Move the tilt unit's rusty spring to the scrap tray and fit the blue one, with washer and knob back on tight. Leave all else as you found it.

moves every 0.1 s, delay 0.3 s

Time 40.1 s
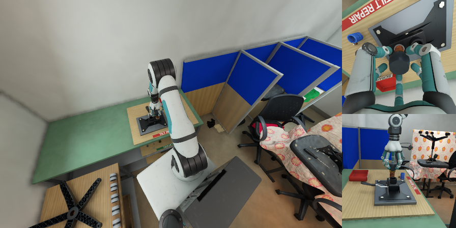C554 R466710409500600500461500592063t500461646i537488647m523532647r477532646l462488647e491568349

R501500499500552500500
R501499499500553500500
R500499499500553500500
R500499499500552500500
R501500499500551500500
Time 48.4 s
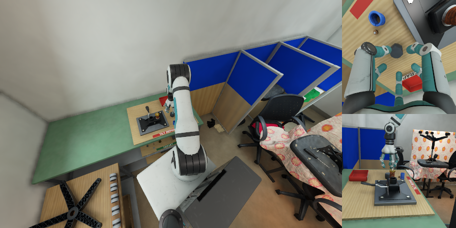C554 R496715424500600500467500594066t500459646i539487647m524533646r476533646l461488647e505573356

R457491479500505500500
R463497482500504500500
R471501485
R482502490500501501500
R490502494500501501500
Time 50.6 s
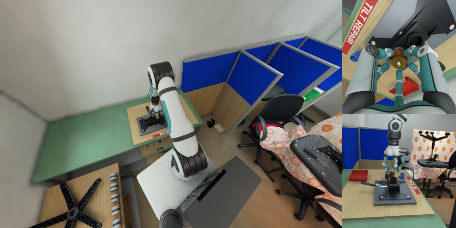C554 R466716409500600500479500598041t500471645i526492644m517523644r483523644l474492644e490573352

Rt500506500i494502500m497496501r502497501l506502500
Rt500509500i491503500m495493500r504494501l509503500
Rt500505500i495501500m497496500r506491500l506502500
Rt500505500i495502500m497495500r503495500l506502500
Rt500502500i499500500m500499500l502501500
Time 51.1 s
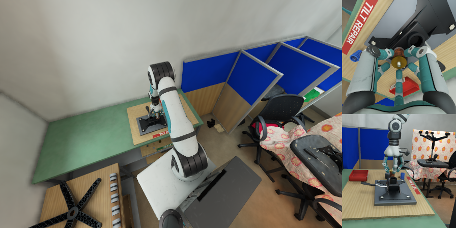C554 R466716409500600500479500598044t500471647i528491647m518524647r482525647l472491647e490573352

Rt500506497i490503495m494492495r505493495l510503495
Rt500512494i482506490m489485491r510486491l518506490
R501498499t500516491i477508486m486481487r513482487l523507486
R501494499t500515492i478508487m487482488
R501489499500501500500r512483489
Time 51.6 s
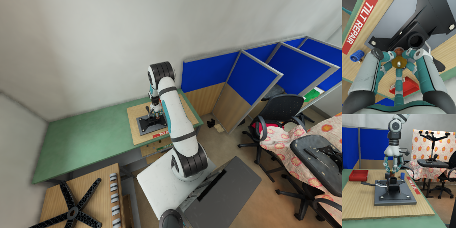C554 R466716409500600500479500598033t500476646i523492647m515520646r486520646l477493647e490573352

R501482499500503500500l522506488
R504478497500506500500i479508488m488482489l522505488
R513485491500511500500
R523497483500516500500
R527506481500518500500
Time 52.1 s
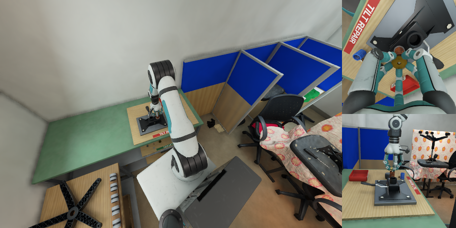C554 R466711409500600500482500598031t500477646i523492646m514520646r486519646l477493646e491568349

R526511481500518500500
R524517482499519500500
R522522484499519500500
R517528488500518500500
R512532491501517500500
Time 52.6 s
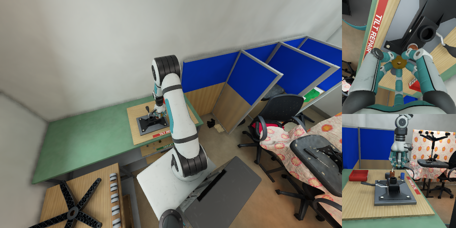C554 R480713400500600500517500599031t500477646i523492646m514520646r486519646l478493646e496564348

R506533495500514500500
R502530498500510500500m489481489
R501523499500505500500
R500517499
R500512499
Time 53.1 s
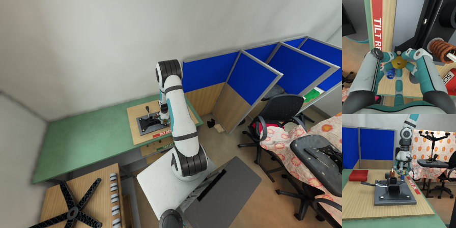C554 R485729396500600499543501590031t500477646i523492646m514520646r486519646l478493646e497575356

R500508499
R501503499
R501500499
hold
hold
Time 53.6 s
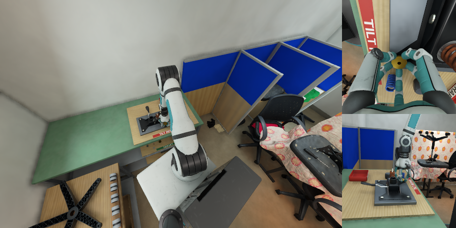C554 R485737396500600499546501589031t500477646i523492646m514520646r486519646l478493646e496580358

Rt500508497i489505495m494490495r506491496l512503495
Rt500501500i499500500m500499500r500499500l501500500
Rt500499500i501500500m500501500r500501500l499500500
Rr500500499
Rt500499499i500500499m500500499r500500499l500500499
Ri501500499m501500499r500500499l500500499
Rt500495500i505498500m503503500r497504500l496498500
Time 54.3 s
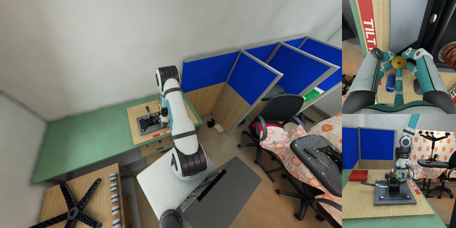C554 R485737396500600499546501589035t500475647i524492647m515521647r485521647l476492647e496580358

Rt500491500i509497500m506508500r494508500l490496500
R500495500
R500490499501501500500t500495500m503504500l494498500
R501484499502502500500
R501480499503505501500r499501501
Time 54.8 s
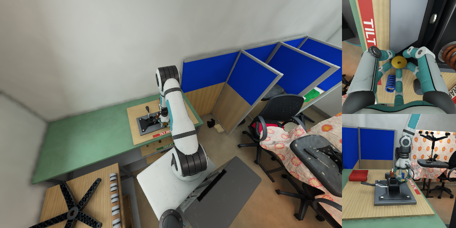C554 R485736396500600499546501589051t500467646i532489646m520527646r481527646l468489647e496580358

R500480499506509502500
R500480499508512503500
R499479500509514504500
R498479500509515505500
R496479501509515506500
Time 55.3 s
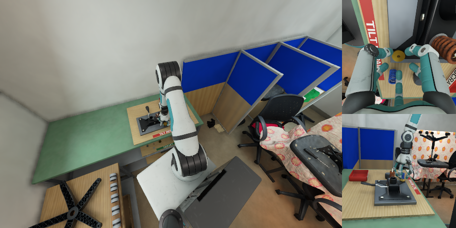C554 R485728396498600507555495584055t500465646i534489646m521528646r479529647l466489647e497570353

R495480502509515506500
R494481504509514507500
R492481506509514508500
R489483506509513509500
R487485507509513510500
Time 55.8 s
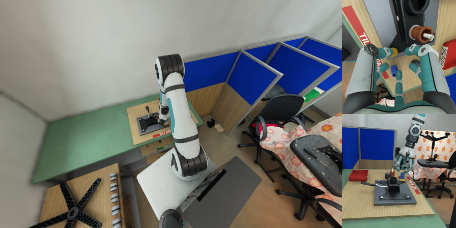C554 R482717397492596525577490563055t500465646i534489646m521528646r479529647l466489647e498560346

R486487509509513510500
R485490510508512511500
R484492511508511512500
R483495511508511512500
R484501509507511513500
